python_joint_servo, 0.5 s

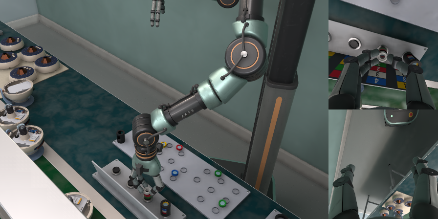R joints 6 0 109 0 -115 -90, 433 -237 266, 0 0 -100, 0 100 0, 126, tips 0 -75 146, 12 74 147, -12 74 147. L joints -16 42 65 50 -57 -39, 268 559 52, 0 0 -100, -94 34 0, 16, tips 0 17 145, 12 -16 146, -12 -16 146. Torso joints 931. Base. Camera 61 1229 893, 18 -77 -61, -97 -23 1
right.servo_j([0.100, -0.001, 1.899, -0.002, -1.999, -1.572])
right.gripper.move(0.126)
right.move_thumb(0.000, -0.075, 0.146)
right.move_index(0.012, 0.074, 0.147)
right.move_middle(-0.012, 0.074, 0.147)
left.servo_j([-0.272, 0.732, 1.143, 0.869, -1.000, -0.678])
left.gripper.move(0.016)
left.move_thumb(0.000, 0.017, 0.145)
left.move_index(0.012, -0.016, 0.146)
left.move_middle(-0.012, -0.016, 0.146)
torso.move(0.931)
base.move(0.000, 0.000, 0.000)

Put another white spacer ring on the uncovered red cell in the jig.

left.servo_j([-0.251, 0.713, 1.109, 0.857, -0.991, -0.698])
left.gripper.move(0.012)
left.move_thumb(0.000, 0.015, 0.144)
left.move_index(0.012, -0.015, 0.146)
left.move_middle(-0.012, -0.015, 0.146)
